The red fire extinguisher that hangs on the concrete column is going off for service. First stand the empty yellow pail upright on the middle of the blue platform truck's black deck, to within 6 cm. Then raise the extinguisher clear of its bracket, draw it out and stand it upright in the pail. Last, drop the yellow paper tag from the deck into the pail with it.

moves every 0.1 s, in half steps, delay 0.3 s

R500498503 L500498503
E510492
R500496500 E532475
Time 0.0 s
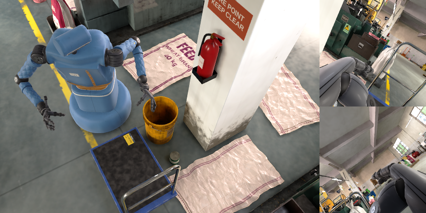C556 R341891483596496471472461412096t517487622i529606624m506607625r482607621e253900575 L482916527465535413408505539096t517513622i529394624m506393625r482393621e458871646

R500496500 E557456
E568447
E557455
hold
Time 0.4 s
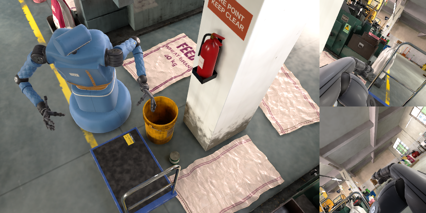C556 R341891483596496471472461412096t517487622i529606624m506607625r482607621e253900575 L482916527465535413408505539096t517513622i529394624m506393625r482393621e458871646

hold
hold
hold
hold
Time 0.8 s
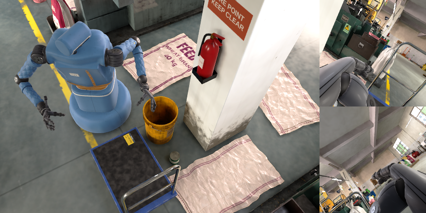C556 R341891483596496471472461412096t517487622i529606624m506607625r482607621e253900575 L482916527465535413408505539096t517513622i529394624m506393625r482393621e458871646

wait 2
L506506515505500493500t500495501i499505501m500506500r501506500
L514516529511502487500t500489502i499511501m500511500r501511500
L519526542517504481500t500490501i499511501m500512500r501512500
L521534550520504475500t500488500i499512500m500512500r501512500
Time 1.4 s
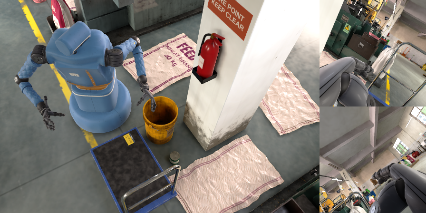C556 R341891483596496471472461412096t517487622i529606624m506607625r482607621e253900575 L482916527465535413408505539096t517512622i529394624m506393625r482393621e458871646

L521534555523504471500t500489500i499511500m500512500r501511500
L520536556524502473500t500496500i500502500m500501500r501506500
L519536554524502473500t500485500i499508500m500505500r500504500
L516536553524504473500t500497500i500501500m500501500
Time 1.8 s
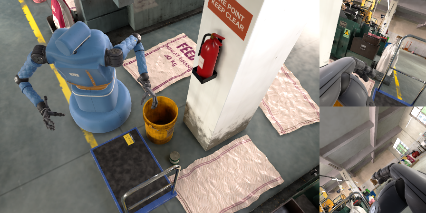C556 R341891483596496471472461412096t517487622i529606624m506607625r482607621e253900575 L486924537470552420411515542072t517498624i528410625m506409625r483409621e460864647

L511536553524504473500t500487500i500507500m500505500
L511538556522504474500t500504500i500499500m500502500
L508536555522504474500m500501500
L505538554524504473500
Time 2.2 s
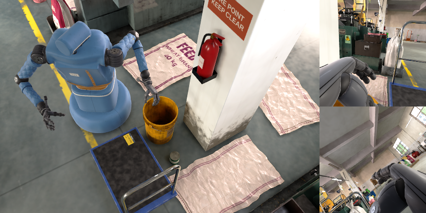C556 R341891483596496471472461412096t517487622i529606624m506607625r482607621e253900575 L490932548481571432416524548057t517488624i527416625m506413625r484414621e456861650

L502538554524502473500
L501538555524502473500
L499538556522504474500
L496540555522504474500
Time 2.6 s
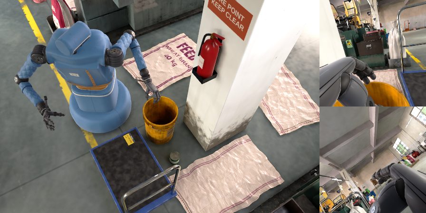C556 R341891483596496471472461412096t517487622i529606624m506607625r482607621e253900575 L492942561496584446423532555059t517491624i527416625m506415625r484414621e448861652

L495540553522504474500
L493538552523504476500e460514497
L493532545519502480500e472506500
L495522532512502484500e485508497
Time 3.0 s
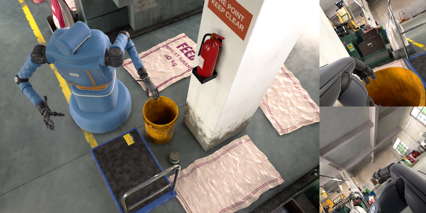C556 R341891483596496471472461412096t517487622i529606624m506607625r482607621e253900575 L493952575515592462433537564060t517491624i527415625m506415625r484414621e435865652

L498512517507500492500e492506498
L500502504503500498500e497502499
L500498500e497502499
L501498502
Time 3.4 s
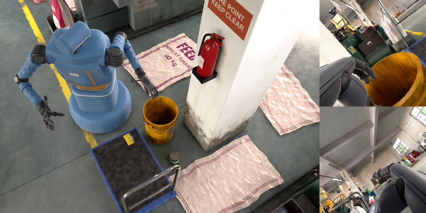C556 R341891483596496471472461412096t517487622i529606624m506607625r482607621e253900575 L492957582525593471438538569060t517491624i527415625m506415625r484414621e432866652

hold
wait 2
L501498502
L501496502
hold
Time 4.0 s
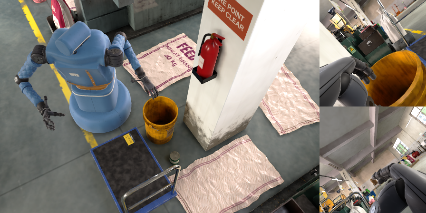C556 R341891483596496471472461412096t517487622i529606624m506607625r482607621e253901575 L492958582525593472438537569060t517491624i527415625m506415625r484414621e432866652

hold
hold
L501516502t500496500i500504500m500505500r500505500
L501534502e521520493
L500544500t500496500i500504500m500505500r500505500e522526490
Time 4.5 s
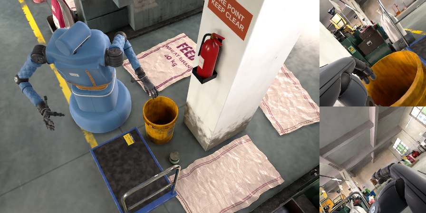C556 R341891483596496471472461412096t517487622i529606624m506607625r482607621e253901575 L492957582525593472438537569060t517491624i527415625m506415625r484414621e432866652

L501548502t500496500i500505500m500505500r500505500e520532487
L500550500t500496500i500505500m500505500r500505500
L500552500t500496500i500505500m500505500r500505500
L499552503t500496500i499506500m500505500r500505500
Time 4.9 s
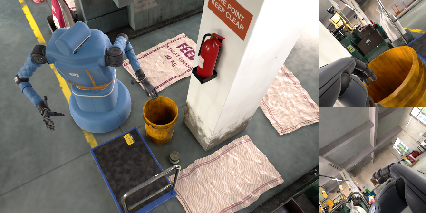C556 R341891483596496471472461412096t517487622i529606624m506607625r482607621e253900575 L492966582525593472438537569050t517487624i527421625m506421625r485421621e436871650

L499550503t500496500i499506500m500505500r500505500
L500542500t500496500i499506500m500505500r500505500
L500534500t500495500i499506500m500505500r500505500
L501518502t500495500i499506500m500505500r500505500
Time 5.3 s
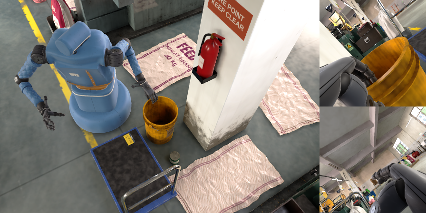C556 R341891483596496471472461412096t517487622i529606624m506607625r482607621e253901575 L492977582525593472438537569039t517483624i526427625m506427625r485426621e439877647

L501504502t500495500i499507500m500505500r500505500
Lt500495500i499507500m500505500r500505500
Lt500495500i499507500m500505500r500505500
Lt500499500i499507500m500505500r500505500
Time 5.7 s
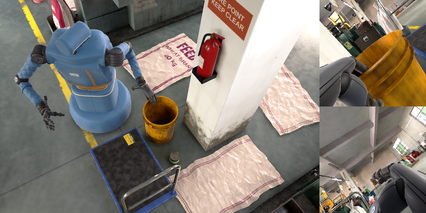C556 R341891483596496471472461412096t517487622i529606624m506607625r482607621e253901575 L492983582525593472438537569025t517477624i525436625m506434625r486433621e442883644

Li499507500m500506500r500500499
Li499507499m500506499r500500499
Li500503499m500506499
Lm500505500
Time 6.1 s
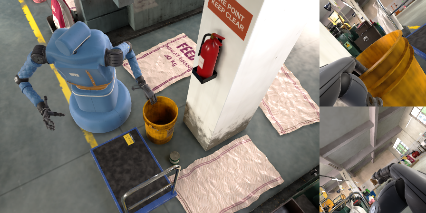C556 R341891483596496471472461412096t517487622i529606624m506607625r482607621e253901575 L492983582525593472438537569017t517475624i524444626m506441625r486436622e442882644

Lt500495499i500502499m500499500
Lt501484496i499508497m500502498r500501500
Lt502473492i499514494m500506496r500503499
Lt503468488i499518492m500510495r500505498
hold
Li499518492
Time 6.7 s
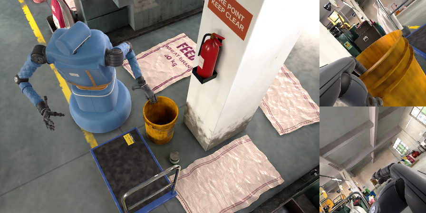C556 R341891483596496471472461412096t517487622i529606624m506607625r482607621e253901575 L492983582525593472438537569012t517474624i524447625m506444625r486435621e442883644

Lt505470489
Lt505471489m500510495
hold
L501496502
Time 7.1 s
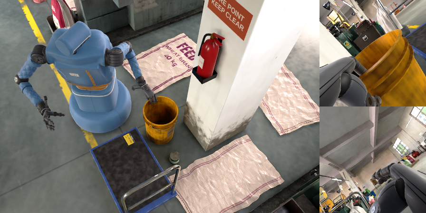C556 R341891483596496471472461412096t517487622i529606624m506607625r482607621e253901575 L492983582524593473438536570008t516471623i524448624m506444624r486436621e442882644

L500478500
L500456500
L502428499
L501408497
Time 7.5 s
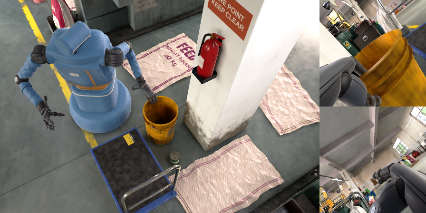C556 R341891483596496471472461412096t517487622i529606624m506607625r482607621e253901575 L492983582524593473438536570008t516471623i524448625m506444624r486436620e442882644

L498392492492502493500e480436530
L496390489e499430526
L495390482490504494500t507469488e506428522
L493390474489506492500e516428516
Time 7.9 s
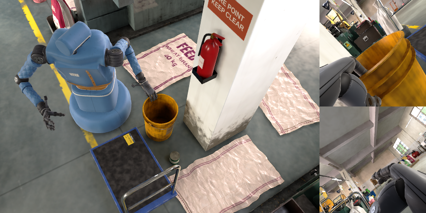C556 R341891483596496471472461412096t517487622i529606624m506607625r482607621e253901575 L492971583523594475437534570008t515472623i524449624m506445624r486436621e437874649

L494390464489508492500e518430513
L493396456489512492500e519444505
L498408439489516492500e513474502
L502424418490522494500e484536493
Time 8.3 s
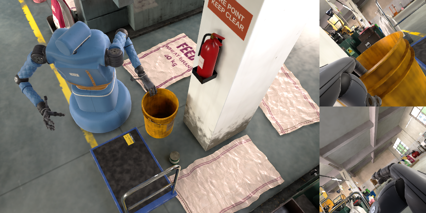C556 R341891483596496471472461412096t517487622i529606624m506607625r482607621e253900575 L491945578524593472441537572008t516472623i524449624m506445624r486437620e435854655

L509446401491526496500e486586483
L513466392491528496500t504469488m500507496r500503499e539590476
L514478387491530496500e590570473
L511486388491530496500
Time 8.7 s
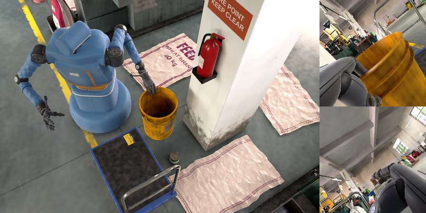C556 R341891483596496471472461412096t517487622i529606624m506607625r482607621e253900575 L490929567521592467450539577008t516471623i524449624m506446624r486437620e431855655

L500490390491530496500
L489488394492528498500
L474490396492526498500
L464492399492524498500
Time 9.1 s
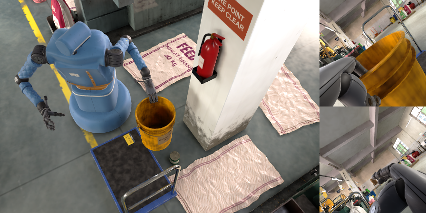C556 R341892483596496471472461412096t517487622i529606624m506607625r482607621e253901575 L493926543514592463468540586007t515471623i524449624m506445624r486436621e444874648

L452490406492522498500
L443490410491518500500e515566428
L435492413491516500500
L432492415491518500500
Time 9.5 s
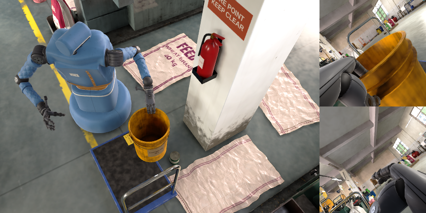C556 R341891483596496471472461412096t517487622i529606624m506607625r482607621e253901575 L488926520506592461486540591007t514471623i524449624m506445624r486436621e460888634

L431492417491518500500
L433496421491516500500
L443510431491514500500
L455526445491510500500
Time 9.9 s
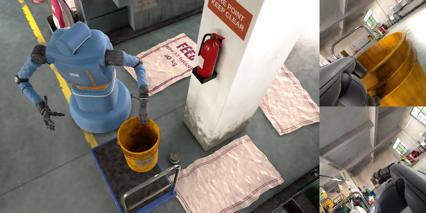C556 R341891483596496471472461412096t517487622i529606623m506607625r482607621e253901575 L473926498500592460500540592007t514471623i524449624m506445624r486436621e464904613

L474544471491506500500
L489552492e481508499
L497546502492500502500
L499534503
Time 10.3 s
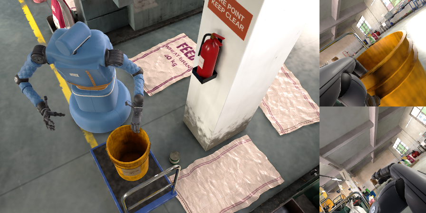C556 R341891483596496471472461412096t517487622i529606624m506607625r482607621e253901575 L463931485497592460507540591007t514470622i524450624m506445625r486435621e464910602

L501520502494500501500
L499514503498500501500
L498512501501500502500
L498512501504500500500
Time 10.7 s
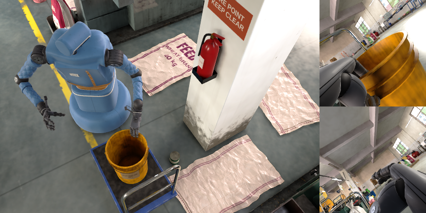C556 R341891483596496471472461412096t517487622i529606624m506607625r482607621e253901575 L462943484497592460508540591007t514470622i524450624m506445625r486435621e462911602

L499512503
hold
L498512505
hold
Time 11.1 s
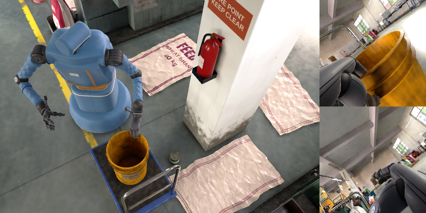C556 R341891483596496471472461412096t517487622i529606624m506607625r482607621e253900575 L462944483497593464508536593006t515469622i524449624m506445625r486436621e462912599

L498516505502500499500t503477492i499513494m500507496r500503499
Lt502489498i500501499m500495500r499493502
Lt501516504i503470504m500472504r498480504
Lt498538501i505452500m500453500r497462501
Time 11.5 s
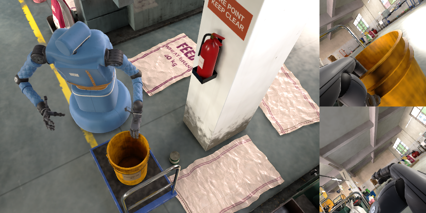C556 R341891483596496471472461412096t517487622i529606624m506607625r482607621e253900575 L461944483496593464508536593006t515469622i524448625m506445625r486436620e462912599

Lt498543499m500460499
Lt501531496i503474495r498481497
Lt503514497i501486496m500491498r499491498
Lt502505499i501494498
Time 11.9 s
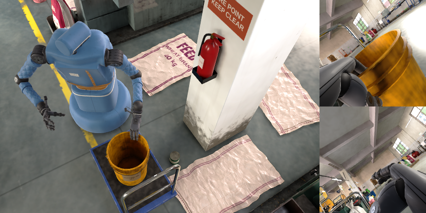C556 R341892483596496471472461412096t517487622i529606624m506607625r482607621e253901575 L461945483497593464508536593048t516483626i527419629m506417628r484415625e461912599

Li500499500
L501494502t500497501i500504502m500502500r500502500
L501476502t500492502i499509502m500508500r501508500
L500454500t500489502i499512502m500512500r501511500
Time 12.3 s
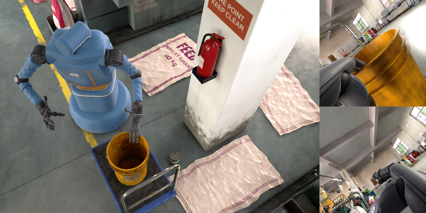C556 R341891483596496471472461412096t517487622i529606624m506607625r482607621e253901575 L461946484497593465508536593096t517513622i529392623m506394625r482393621e461912600

L498428501t500488501i499510500m500512500r501510499
L503406501t500488500i500505498m500512500r501510499
L515396498497494499500t500490500m500512500r501511500e514500476
L529396495495486498500t500490500i500505499m500512500r501513500e506506469
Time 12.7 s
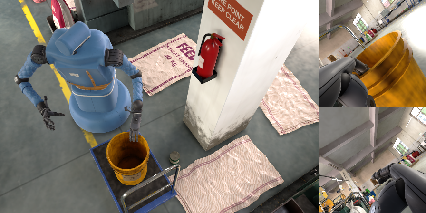C556 R341891483596496471472461412096t517487622i529606624m506607625r482607621e253901575 L461940484497593465508536593082t517504624i528406627m506403625r483403621e463911599

L545408491490476499500t500489500i499510500m500511500r501512500
L559424487489468497500t500490500i499512500m500505500r500505500
L566432486489466497500t500502500i500499500m500501500r500503500
L567434485486466496500t500494499i500503500m500504499r500503500
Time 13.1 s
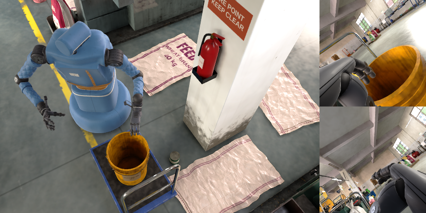C556 R341891483596496471472461412096t517487622i529606623m506607625r482607621e253900575 L465920483499593463504537593062t517492624i527411625m506417625r484415621e465911596

L567436485486464496500t500500499i500503500m500502500r500502500
L566438486486464496500t500497500r500502500
L564436487486464496500t500498500m500501500
L562436488486464496500t501486498i500507499m500504499
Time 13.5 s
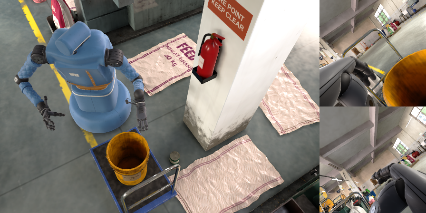C556 R341891483596496471472461412096t517487622i529606624m506607625r482607621e253900575 L479905480511589456482546587049t517486624i527417625m506422625r485422621e463914587

L561436491486464496500t500499500i500502500m500499500
L560436496488464495500t500503500m500498500
L557434503488464495500
L554432506486466496500
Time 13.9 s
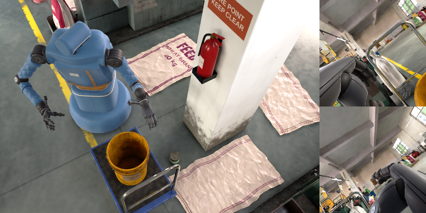C556 R341891483596496471472461412096t517487622i529606624m506607625r482607621e253900575 L494892476526584452461554574038t517479623i526424625m506425624r485424621e462915575

L552432512486466496500
L549432518488464495500
L545432523488464495500
L543430528486464496500
